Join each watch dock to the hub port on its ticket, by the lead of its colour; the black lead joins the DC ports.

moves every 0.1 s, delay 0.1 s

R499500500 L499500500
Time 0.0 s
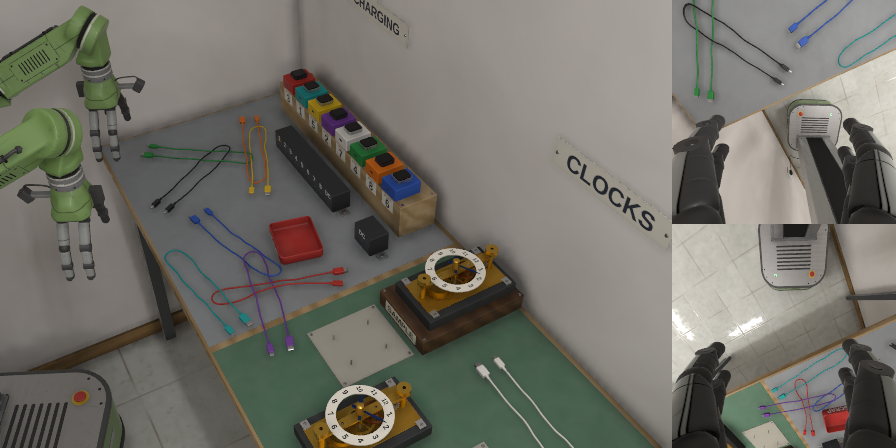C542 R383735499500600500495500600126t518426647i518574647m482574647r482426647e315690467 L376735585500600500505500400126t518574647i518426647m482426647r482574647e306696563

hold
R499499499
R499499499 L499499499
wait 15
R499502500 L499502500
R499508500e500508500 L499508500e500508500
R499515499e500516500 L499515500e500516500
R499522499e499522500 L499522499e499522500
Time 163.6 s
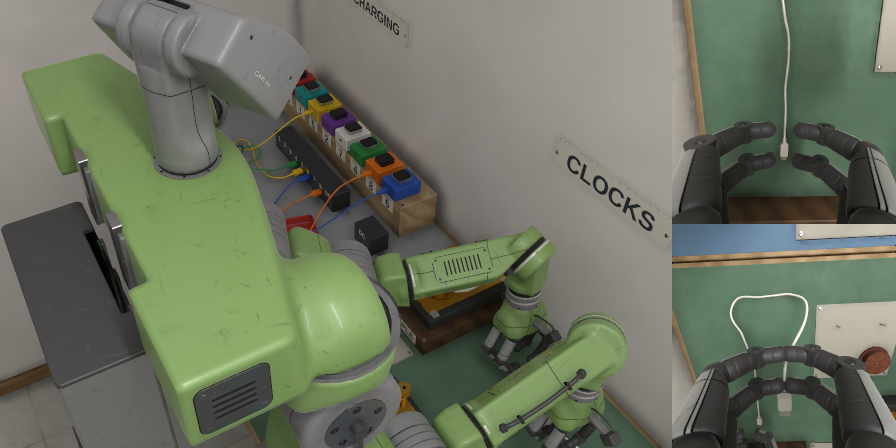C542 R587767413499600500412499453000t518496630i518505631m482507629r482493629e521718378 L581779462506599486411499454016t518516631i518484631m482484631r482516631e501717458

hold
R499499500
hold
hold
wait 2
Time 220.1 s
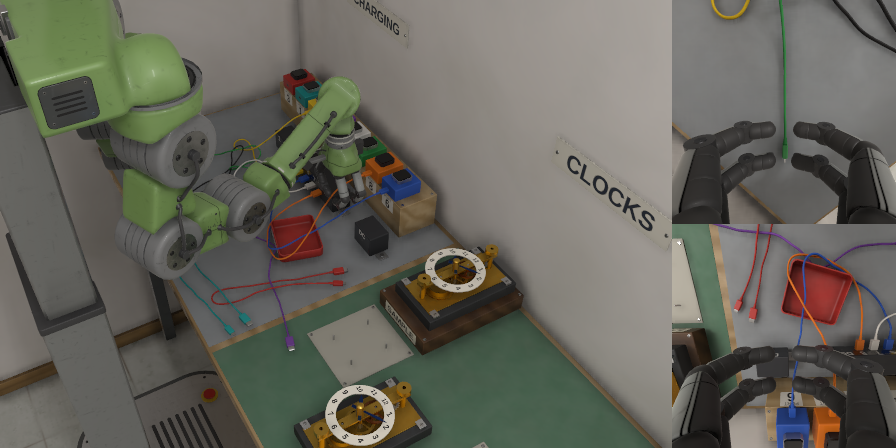C542 R500754552500600500451500587016t518484631i518516631m482516631r482483631e454709492 L391780643515599496473500404016t519516631i518484631m482484630r482516630e386734571

hold
L501503499
L502508498
L502513497501499500500
L501516497
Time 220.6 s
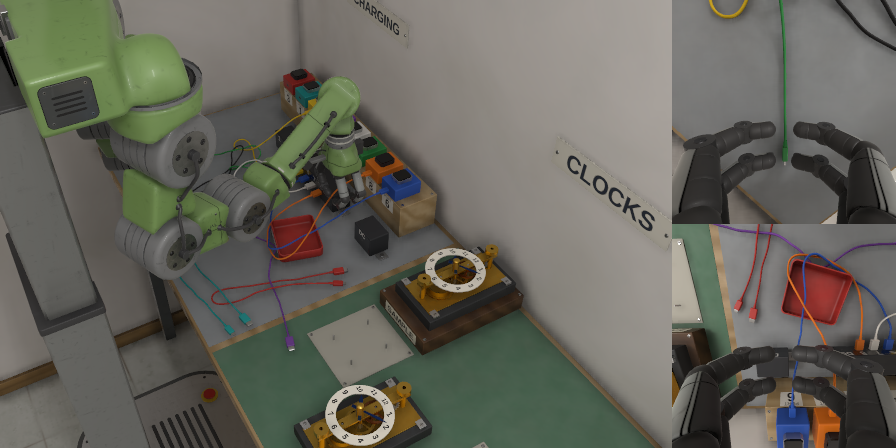C542 R500754552500600500451500587016t518484631i518516631m482516631r482483631e454709492 L392783643515599496473500404016t519516631i518484631m482484630r482516630e387735570

L501516497
L501514498500499500500
L500510498
L500506498
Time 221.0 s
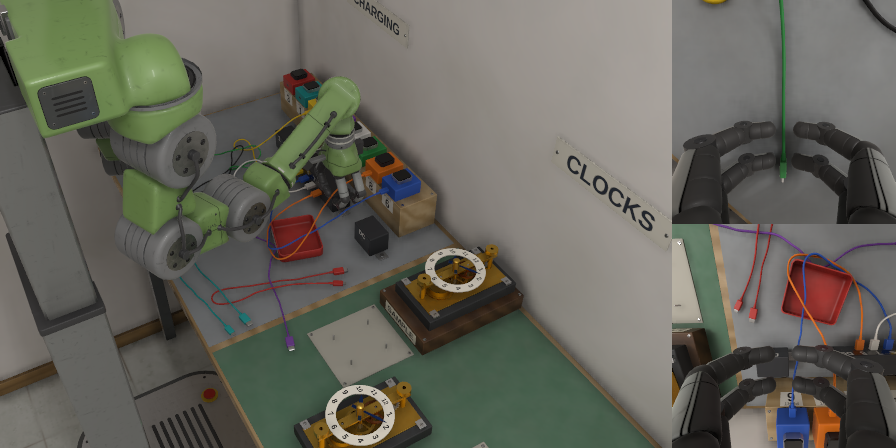C542 R500754552500600500451500587016t518484631i518516631m482516631r482483631e454709492 L392789642515599496475500403016t519516631i518484631m482484630r482516630e387736568

L499502499
L500501499
hold
hold
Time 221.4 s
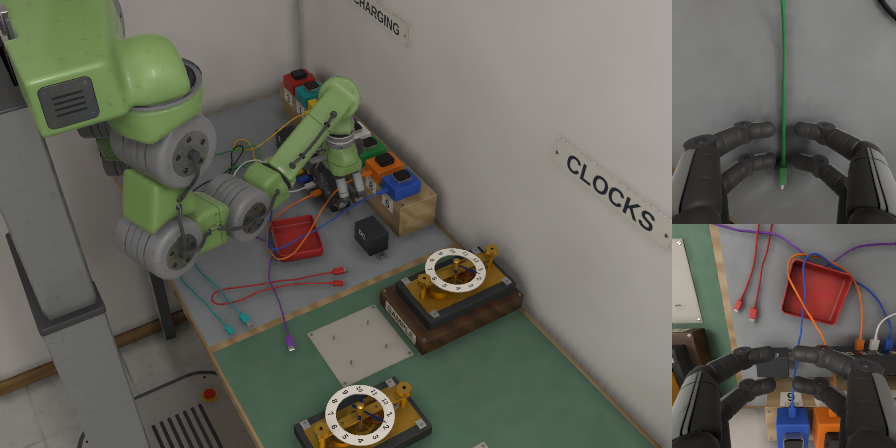C542 R500754552500600500451500587016t518484631i518516631m482516631r482483631e454709492 L392791642515599496475500403016t519516631i518484631m482484630r482516630e387736568

hold
R497496501501493498500t500497500i500503500m500503500r500498500 L499497499499500496500t500495500i500505500m500505500r500495500
R495492503503485496500 L499497499499500493500
R492488507505477494500r500498500 L499497499499500494500t500495500i500505500m500505500
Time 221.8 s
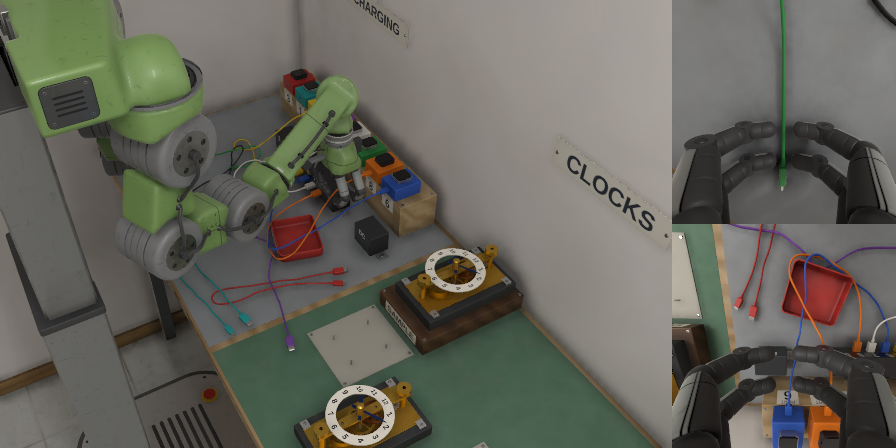C542 R499753553503600502442500582020t518482631i518517631m482518631r482482631e453708491 L392790642520598495475500403010t519513631i518487631m482487631r482513630e386736569

R490484510508469493500 Lt500496500i500505500m500505500r500495500
R488480513511462492500 L499499499t500497500i500505500m500505500r500495500
R488479515513457493500 Lt500497500i500505500m500505500r500495500
R488478517514456495500 Lt500496500i500505500m500501500r500498500
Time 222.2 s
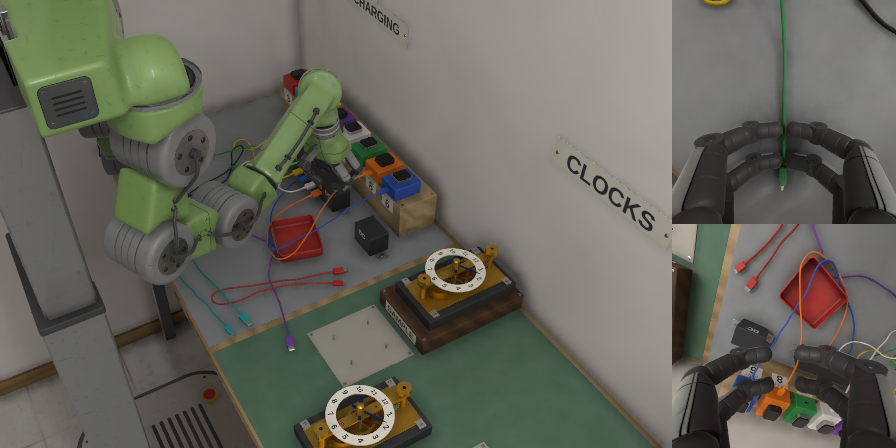C542 R495745559508598520408499540021t518481631i518519631m482519631r482481631e448709487 L392790642522597494475500403001t519509631i518492631m482491631r482509631e386736569

R488478519515455497500 Lt500496500i500505500r500501500
R488478520516455499500 L500500499t500495499i500505499m500500499
R488477521516455502500 Lt499495499i500506499
R487478522515455505500 Lt499494499
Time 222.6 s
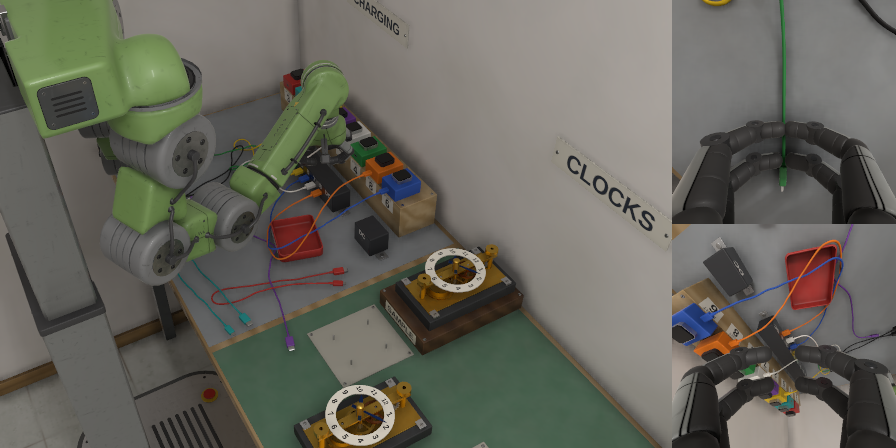C542 R489735569488590541404499474021t518481631i518519631m482519631r482481631e452707488 L392790642522597494475500403000t519506632i518494632m482491631r482509631e386736570

R486481523514457507500 Lt500496499i500504499r500499500
R483492524511464507500e524499527 Lt500493493i500512491m500510494r500490494e500499500
R480505524508473506500e519515528 L500498499t500497495i500507494m500505497r500495497e500498500
R482512517504485504500 L502489499t500497497i500507496m500504499r500496499e501499500
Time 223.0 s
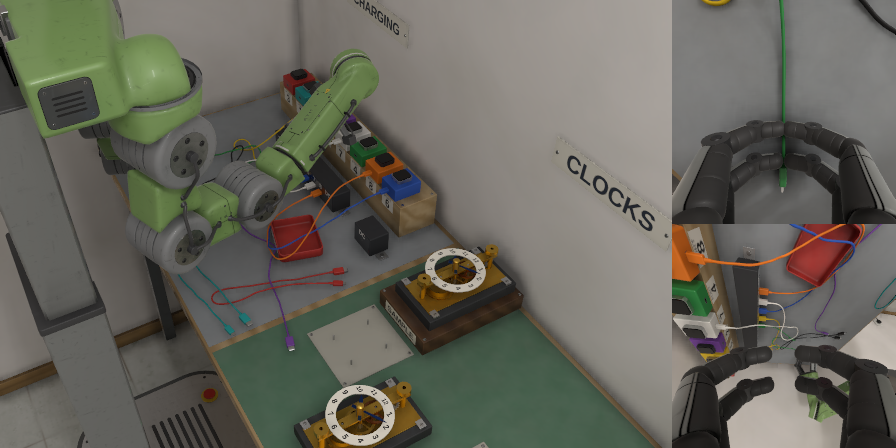C542 R481732580457581540431499428022t518481631i518519631m482519631r482481631e461707499 L392790642522597494475500403000t518506631i518495632m482492630r482508630e386735569

R487512509502494501500 L506479497500501500500t500494497i500509496m500506498r500494498
R493507502e500515503 L514468497501506502500i500509495m500507497r500493497
R498502499e501513504 L524461496501514504500t500493496i500510494m500508496r500493496
Re501505501 L537461496502525506500t500493495i500511493m500508495r500492495e504490506
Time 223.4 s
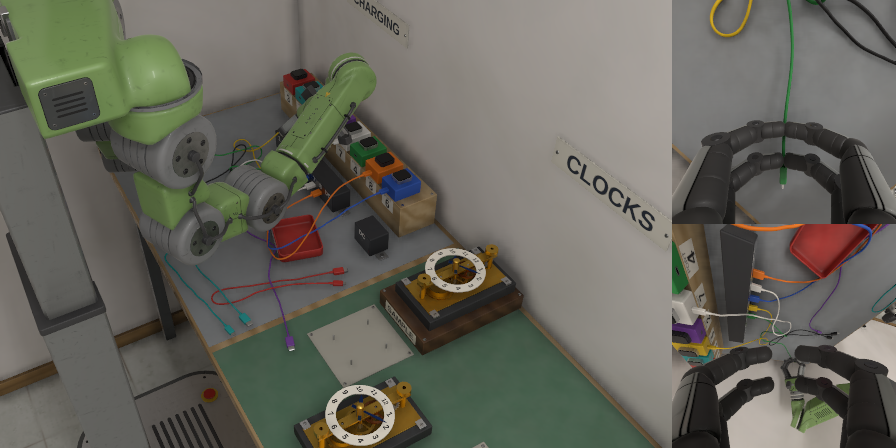C542 R477735583454580539435500424022t518481631i518519631m482519631r482481631e462712502 L398778642518598494465500406000t518506632i518495632m482493631r482508631e387732570

L547466496504535508500t500492495i500512493m500509495r500491495
L551470495506541508500i500513492m500510494r500490494
L549471491507544508500t500491494i500514491m500511493r500489493
R499499498 L542475485509546507500
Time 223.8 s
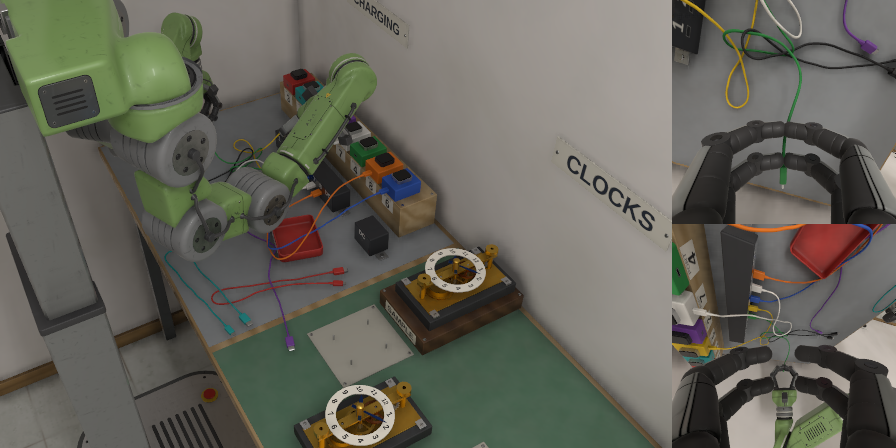C542 R478735583454580539435500424022t518481631i518519631m482519631r482481631e462712502 L419765639502600496419500441000t518505631i518495632m482493631r482508631e393726572

L536480480511547505500t500490493i500515490m500512492r500488492
L530485476512547503500i500516490m500513492r500487492
L525488474513547501500t500489493i500517489m500514491r500486491
L521491472513547498500t500489492i500517488m500515490
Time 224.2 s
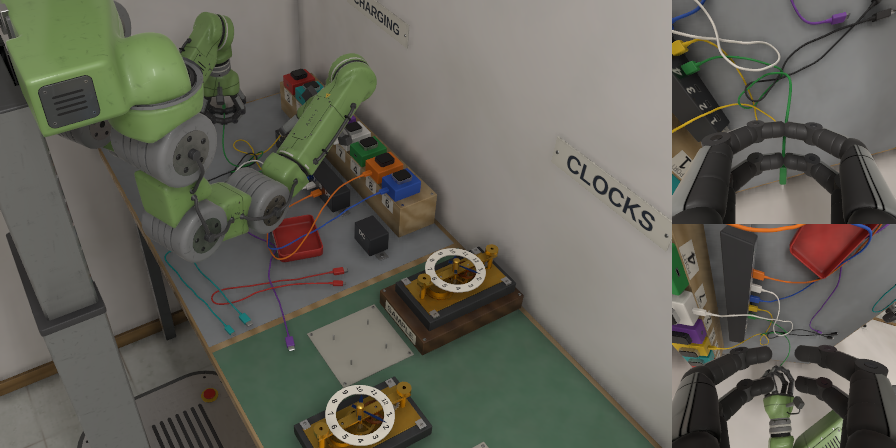C542 R478735583454580539435500424022t518481631i518519631m482519631r482481631e462712502 L432757630500599515400499508000t518505631i518495632m482493631r482508631e393726562

L519494471512547496500t500488492i500518488r500485490
L519495471511546494500t500488491i500519487m500516489r500484489
L520495472510546491500t500487491i500519486m500517489r500483489
L521494473509547489500t500487490i500520485m500517488r500483488
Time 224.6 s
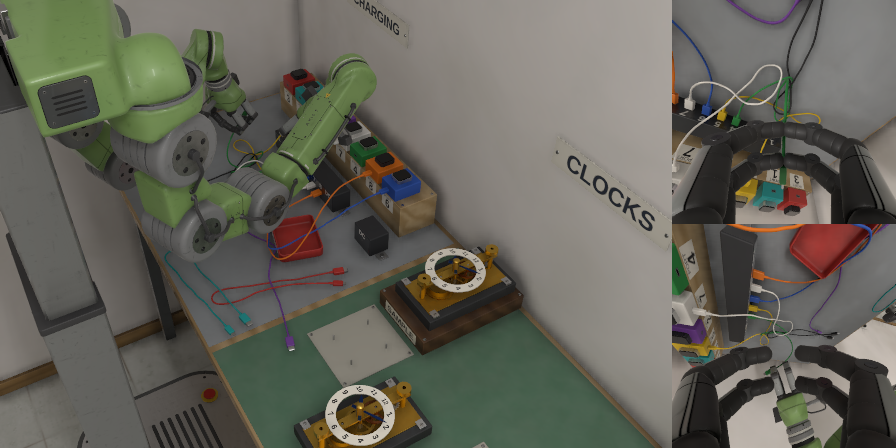C542 R478735583454580539435500424022t518481631i518519631m482519631r482481631e462712502 L442755618523594524429499570000t518505631i518495632m482493631r482507631e383730550

L521494475507545489500i500521485m500518487r500482487
L519495479505539489500t500486490i500522484m500519487r500481487
L516496482502533490500t500486489i500522483m500519486r500481486
L515497484501530491500t500485488i500523482m500520485r500480485
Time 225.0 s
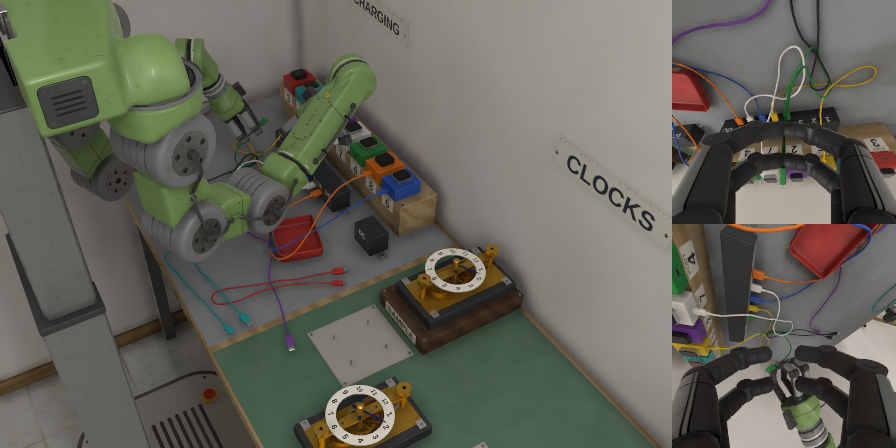C542 R478735583454580539435500424022t518481631i518519631m482519631r482481631e462712502 L451753609548587510481500598000t518505631i518495632m482493631r482507630e381730545

L515497484500529491500m500521485
L516497484499529491500t500484488i500524481m500521484r500479484
L517496484498529492500t500484487i500525480m500522483r500478483
L518495483497531492500t500483487m500523483
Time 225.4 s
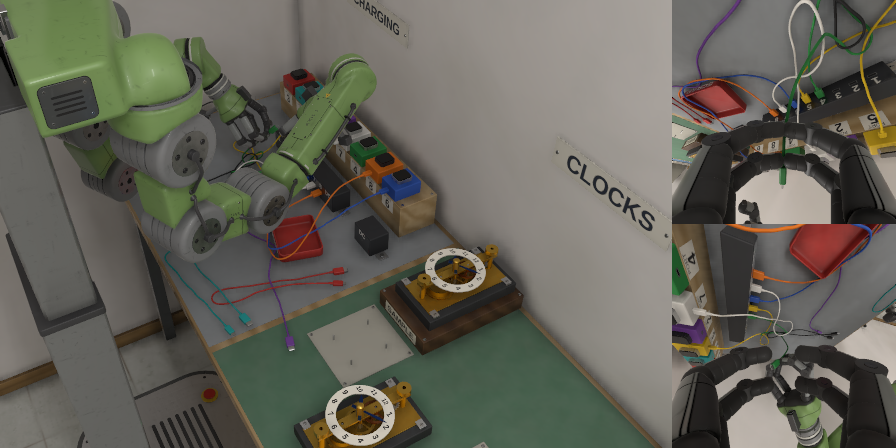C542 R478735583454580539435500424022t518481631i518519631m482519631r482481631e462712502 L458751601558580486524500597000t518505631i518495632m482493631r482507630e386736552

L520495481496534491500t500483486i500526479m500523482r500477482
L518495483496530492500i500527478m500524481r500476481
L513496487496521495500t500482485i500527477
L507497491498512497500m500525480r500475480
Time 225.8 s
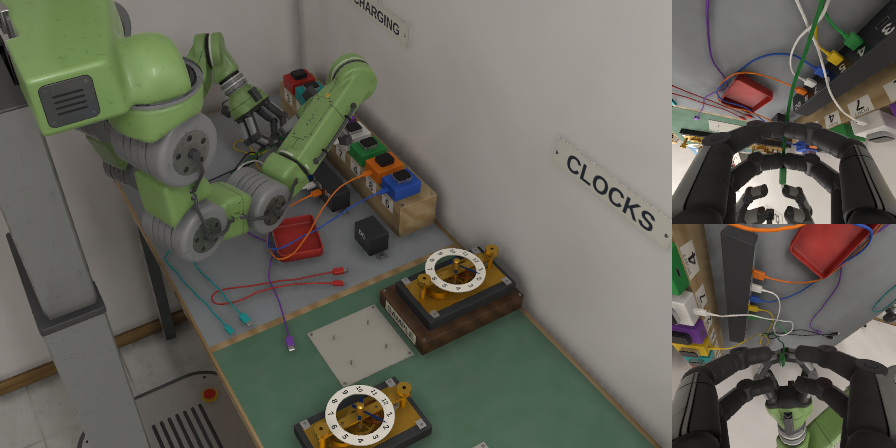C542 R478735583454580539435500424022t518481631i518519631m482519631r482481631e462712502 L466750594554572457561500579000t518505631i518495632m482493631r482507630e392737562

L502499495499506498500t500481484i500528475m500526479r500475479
Li500529475m500526478r500474479
Li500529474r500474478
L500499499t500480483i500530473m500527477r500473477
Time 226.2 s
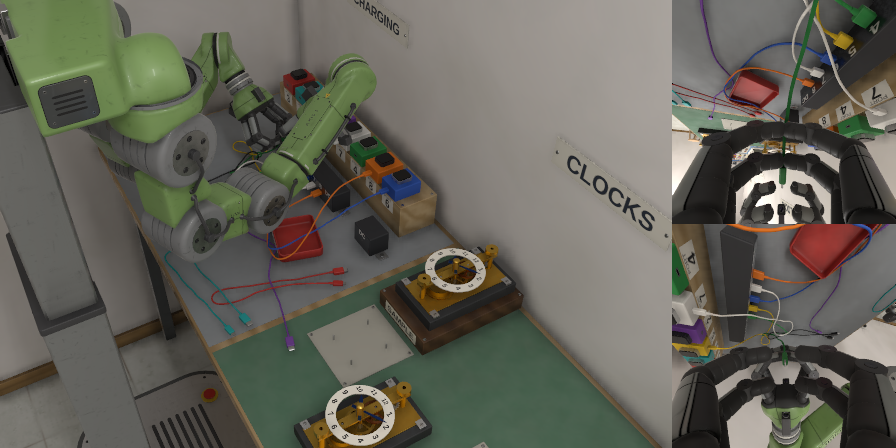C542 R478735583454580539435500424022t518481631i518519631m482519631r482481631e462712502 L466749593553571454566500575000t518505631i518495632m482493630r482507630e393737563

L500499499m500528476
Lt500479482i500531472r500472476
Li500531471m500529475r500472475
R499500499 Lt500478481i500532470m500529474r500471474
R498503500e501505500 Li500532469m500530473
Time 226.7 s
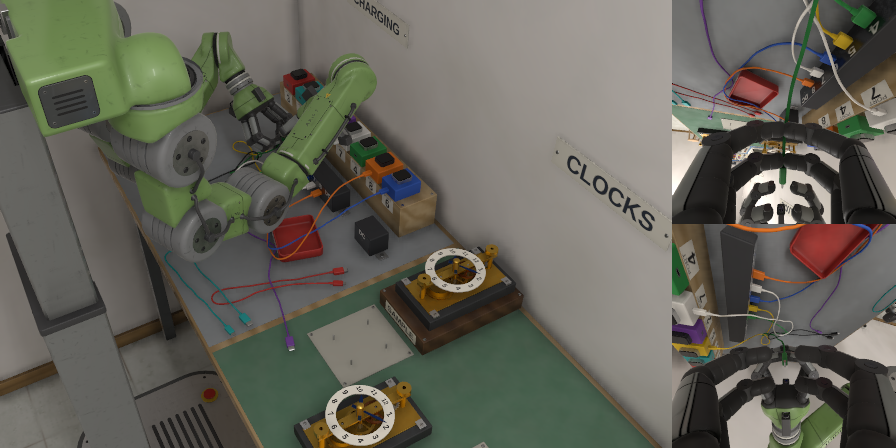C542 R478735583454580539435500424022t518481631i518519631m482519631r482481631e462713502 L466749593553571454565500576000t518505631i518494632m482493630r482507630e393737563

R496506502501500500500 Lt501478480r500470473
R493510504502499500500 Li500533467m500530471r500470472
R492513506 Lt501477479m500531471r500469471
R492515505501499500500 Li500533467m500531470
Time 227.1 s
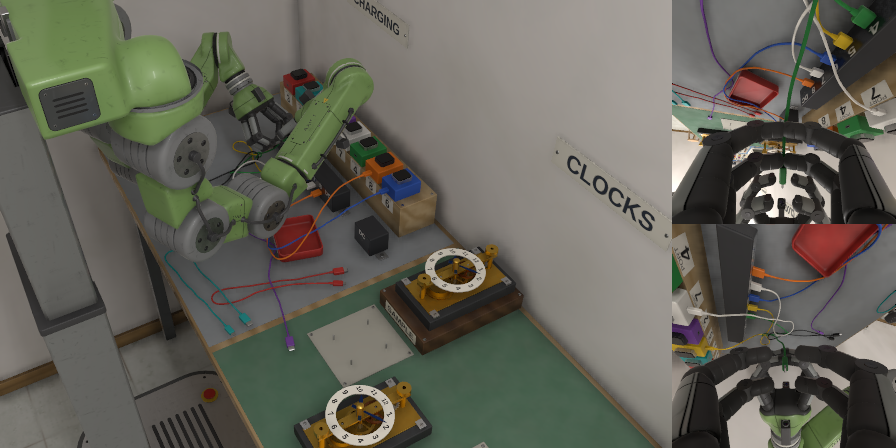C542 R475740585454579540436501424022t518481631i518519631m482519631r482481631e461718503 L466749593553571454565500576000t519504630i518495631m482493630r482507630e394737564

R493513505 Lm500532470r500468470
R494509503501500500500 Lt499477479i500534466m500532469r500468469
R495505501 Li500534465m500533468
R497502499501500500500 Lt499477478r500467468
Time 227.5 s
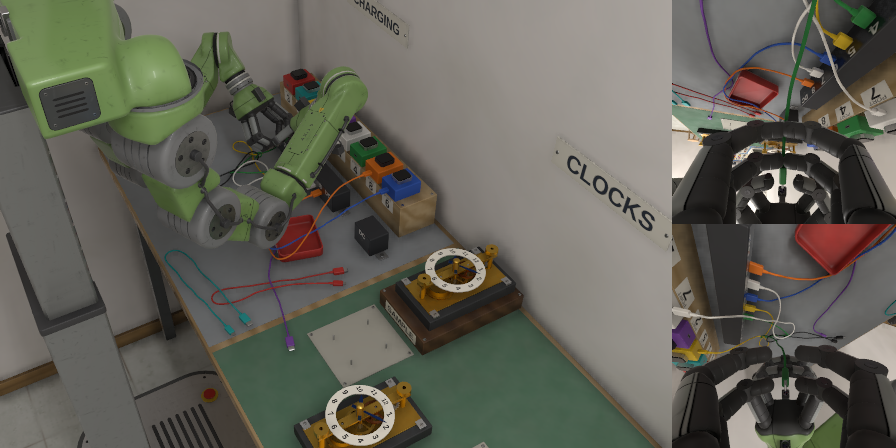C542 R473744587454579541436502423022t518481631i518519631m482519631r482481631e461725504 L466749593553571454565500576000t519504630i518495631m482493630r482507630e394737564

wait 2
R500499499
Lt500478480i500534467m500532470r500468470
Lt500480483i500530473m500528475r500472476
Lt500483487i500526479m500524481r500476481
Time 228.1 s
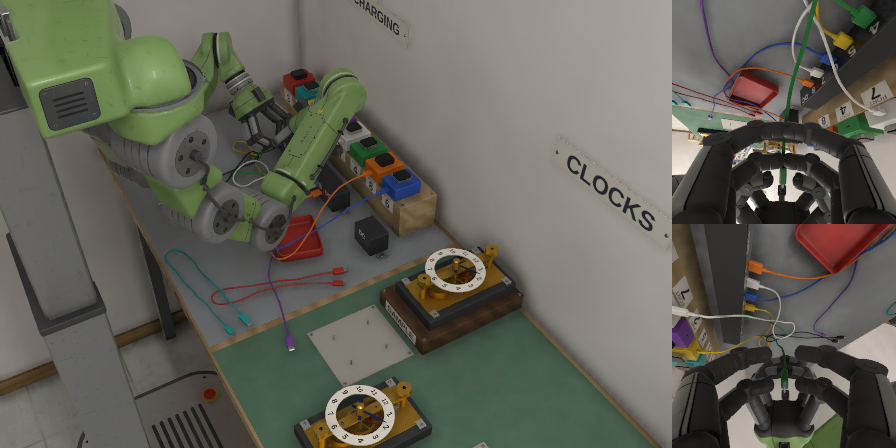C542 R473744587454579541436502423022t518481631i518519631m482519631r482481631e461726504 L466749593553571454565500576000t518504630i518495631m482493630r482507630e394737564

Lt500487490i500522484m500520486r500481486
Lt500490493i500517489m500514491r500486491
Lt500493495i500513492m500510494r500490494
Lt500494496i500511493m500509495r500491495
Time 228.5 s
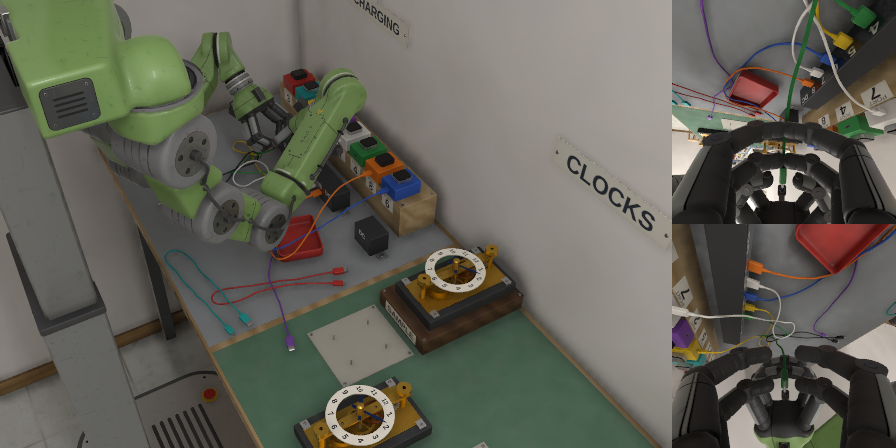C542 R473744587454579541436502423022t518481631i518519631m482519631r482481631e461726504 L466749593553571454565500576000t518505631i518495632m482493631r482507631e394737564

Lt500494496i500510494m500507495r500493495
Lt500494497i500509495m500507496r500493496
Rt500506500i500495500m500495500r500505500 Lt500495497m500506496r500494496
Li500508495m500505497r500495497
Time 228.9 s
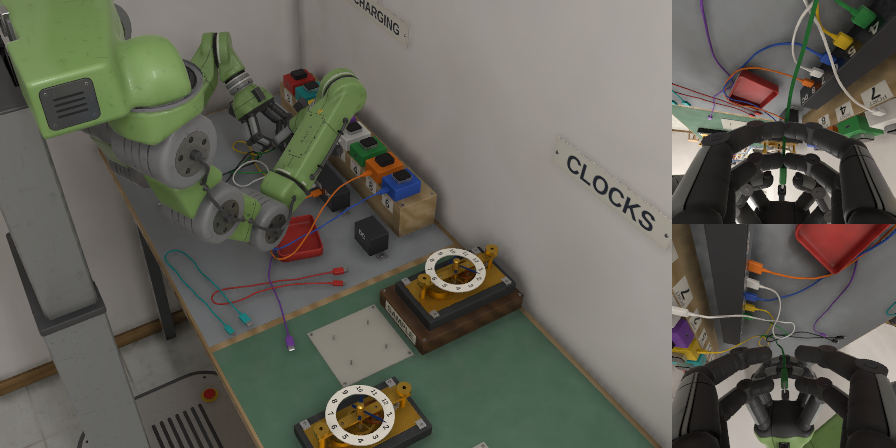C542 R473744587454579541436502423020t518482631i518518631m482518631r482482631e461726504 L466749593553571454565500576000t518505631i518495632m482493631r482508631e394737564

Rt500506500i500495500m500495500r500505500e501504502 Lt500495497e500499501
Rt500504500i500494500m500495500r500505500 Li500508496
Ri500494500m500495500r500505500
Rt500503500i500494500m500495500r500505500
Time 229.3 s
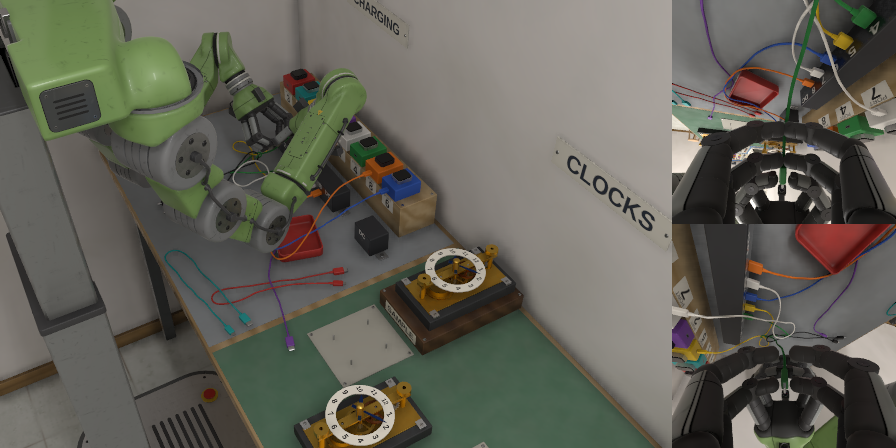C542 R473744587454579541436502423006t518489631i518511631m482512631r482488631e461727504 L466749593553571454565500576000t518505632i518494632m482493631r482508631e394737564

Rt500503500i500494500m500494500r500505500
R499500499t500504499i500495499m500500499r500500499
Rt500504499m500500499r500500499 Li500508495m500504497
Rt500504500 Lr500496497
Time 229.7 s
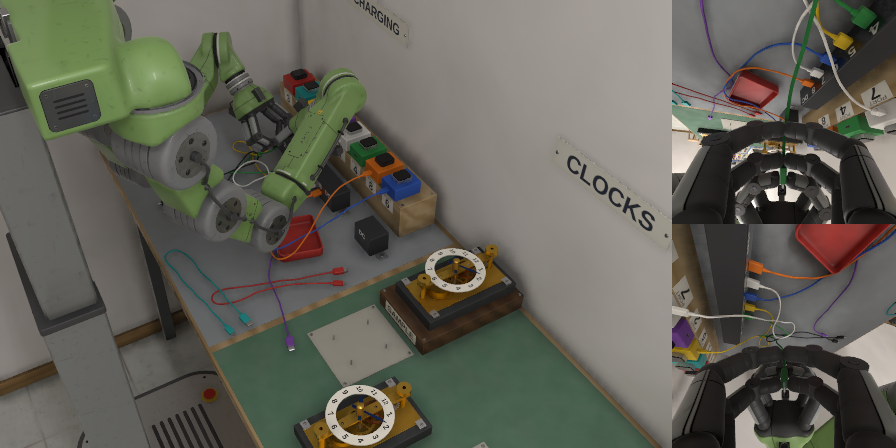C542 R473744587454579541436502423000t518492631i518506631m482511631r482489631e461727504 L466749593553571454565500576000t518505632i518494632m482493631r482508631e393737564

Rt500501499i500496498m500494498r500505498
Rm500494498 Li500507496
R499499498497506502500m500494498r500506498
R497499496490517508500
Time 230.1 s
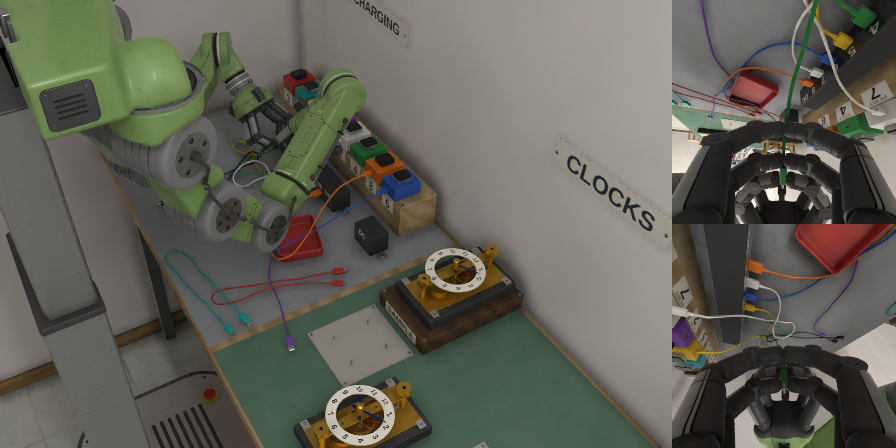C542 R473744587454579541433500426000t518492631i518505631m482510631r482490631e461727504 L466749593553571454565500576000t518505632i518494632m482493630r482508630e393737564

R496499495485525513500
R495498496483528515500
R495498496483529515500t500502499
R495498497483529515500
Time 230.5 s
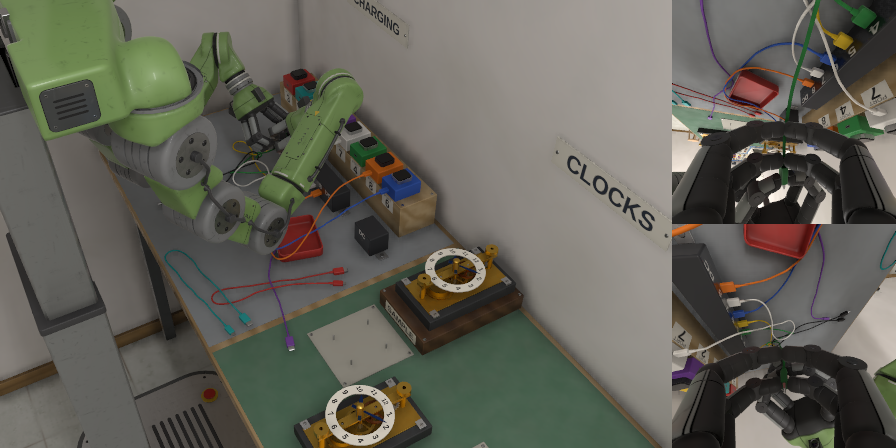C542 R471744586454579541413470461000t518492631i518505631m482510631r482490631e460728503 L466749593553571454565500576000t518505632i518494632m482493630r482508630e393737564

R494498497483529515500
R494497498483529515500
R494496499483529515500
R495496500483529515500
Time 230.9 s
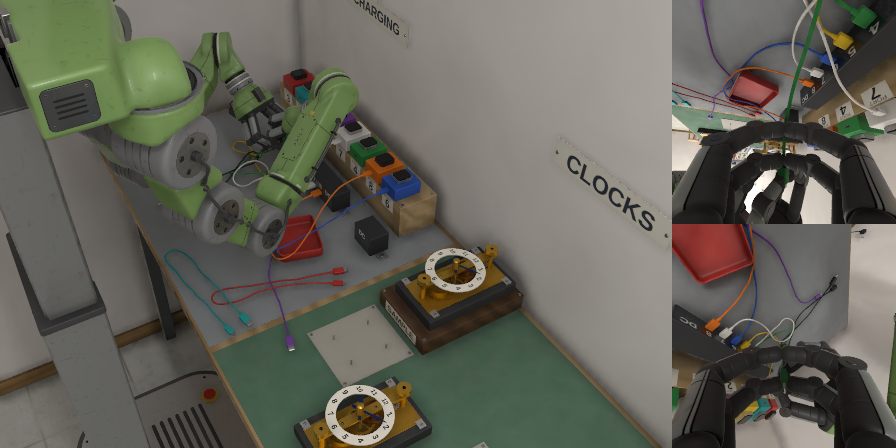C542 R469743586454579541416446510000t518492631i518505631m482510631r482490631e459729503 L466749593553571454565500576000t518505632i518494632m482492630r482508630e393737564

R495497500483529515500
R495496501484529515500
R496497501487523512500
R498498500493512506500
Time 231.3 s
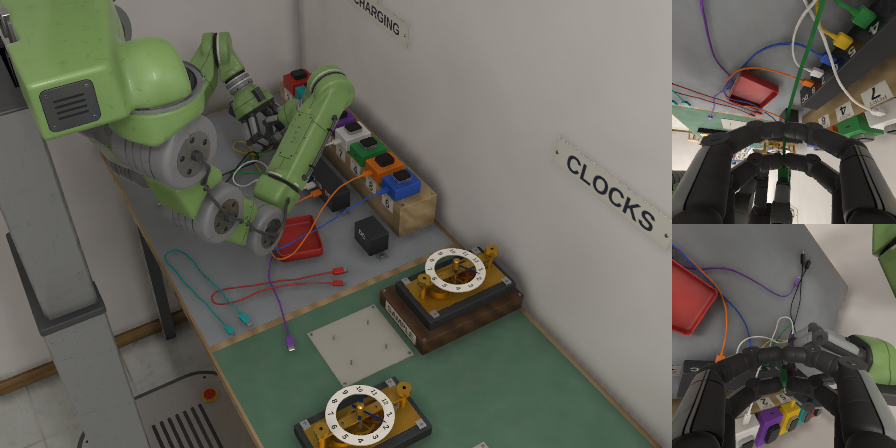C542 R467742586454579541441439553000t518492631i518505631m482510631r482490631e459729503 L466749593553571454565500576000t518505632i518494632m482493630r482508630e393737564

hold
Rt500501499
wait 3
Lt500490493i500516489m500513492r500487492
Lt500482486i500527478m500524482r500476482
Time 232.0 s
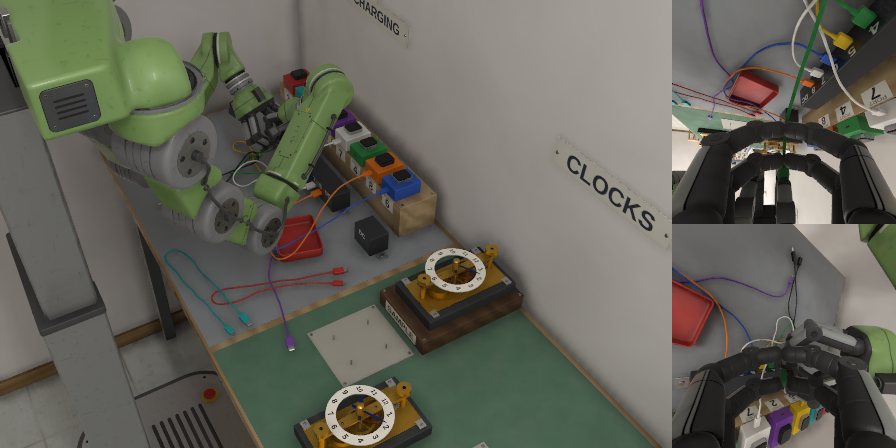C542 R467741586455579541444439555000t518492630i518505631m482510631r482490631e459729504 L466749593553571454565500576000t518505631i518494632m482493630r482508630e393737564

Lt500475477i500535464m500532469r500467469
Li500535464r500467469
Lm500532469
hold
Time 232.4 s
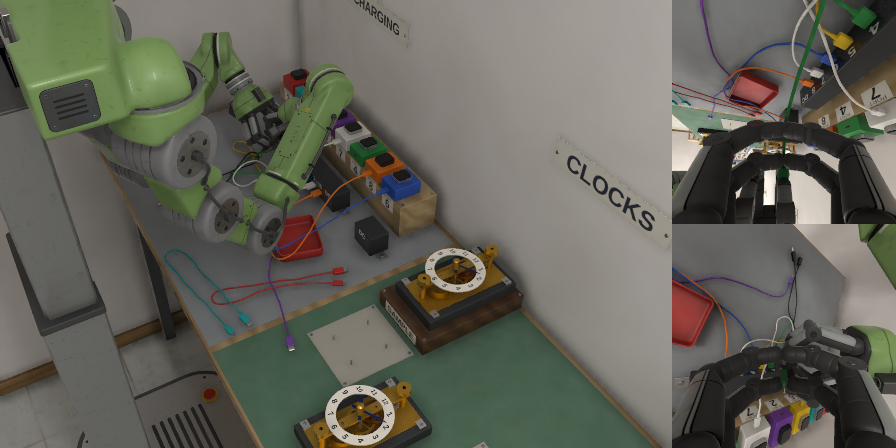C542 R467741586455579541444439555000t518492630i518505631m482510631r482490631e459729504 L466749593553571454565500576000t518504631i518495631m482493630r482507630e393737564

Ri500498498
Rt500501499m500495498r500504498
R500500498500500501500t500497500i500504500m500500499r500500499
Rt500492500i500511500m500505499r500495499
Rt500490501i500513501m500508500r500492500
R499499498t500493500m500507499r500492500
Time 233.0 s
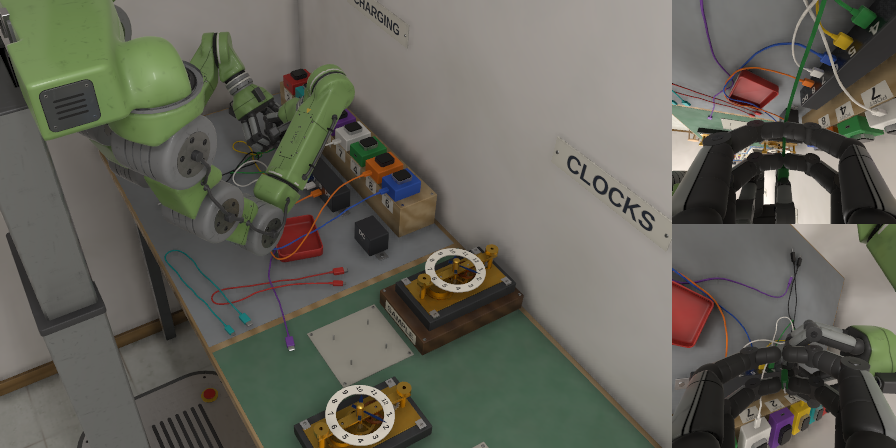C542 R467742586454579541444438555008t518487630i518510630m482513631r482488630e459729503 L466749593553571454565500576000t518504631i518495631m482493630r482507630e394737564

R500498498m500505500r500495500
R501496497i500502500m500502500r500498500
R504491494
R508485491
